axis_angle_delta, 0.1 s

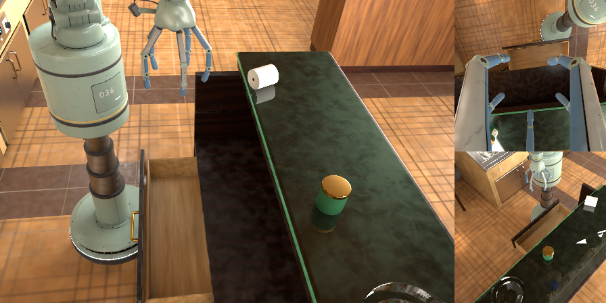R 524 -72 1359, 0 -1 -100, 29 96 -1, 133, tips 0 -79 193, 66 -22 193, 41 56 193, -41 56 193, -66 -22 193. Camera 1088 -675 1885, -39 61 -69, 80 60 7

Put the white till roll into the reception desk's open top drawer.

position: 0.5 5.1 -1.0; rotation: 0.08 -0.03 -1.00 6.0; gripper: 15.0; thumb: 0.0 -0.3 -0.2; index: 1.1 -0.3 -0.2; middle: 0.7 1.0 -0.2; ring: -0.7 1.0 -0.2; little: -1.1 -0.3 -0.2
